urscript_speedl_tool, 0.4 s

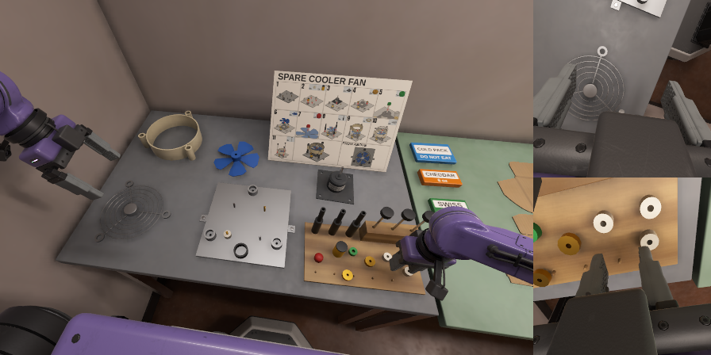R 342 618 177, -2 100 0, 99 2 -14, 36. L -348 408 308, 38 93 1, 3 -1 -100, 94. Base. Head 8 54. Camera 681, 0 81 59, 100 0 0

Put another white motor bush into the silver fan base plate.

speedl(in_tool([0.002, 0.052, 0.032, 0.00, 0.00, 0.00]), a=5) # right
rq_move(158) # right
speedl(in_tool([0.000, 0.000, 0.000, 0.00, 0.00, 0.00]), a=5) # left
rq_move(0) # left
set_base([0.000, 0.000, 0.000])
set_head([0.00, 0.00])
